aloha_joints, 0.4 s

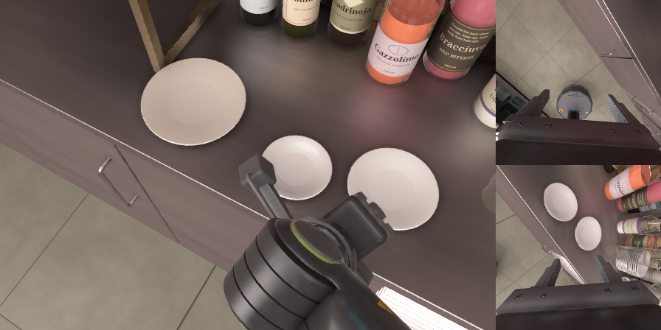R joints -20 68 124 28 -84 12, 354 -550 169, 29 -48 -83, 23 -81 55, 69. L joints 58 -14 58 -1 -113 23, 624 -2 214, 0 0 -100, 0 -100 0, 110. Torso joints 900. Camera 245 -419 628, 44 -9 -89, -27 -96 -3
[1.020, -0.240, 1.008, -0.022, -1.979, 0.405, 1.00, -0.341, 1.192, 2.161, 0.490, -1.461, 0.203, 0.63, 0.900]

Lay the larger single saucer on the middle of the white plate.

[1.021, -0.240, 1.006, -0.022, -1.977, 0.405, 1.00, -0.406, 0.953, 2.083, 0.032, -1.297, 0.002, 0.51, 0.900]
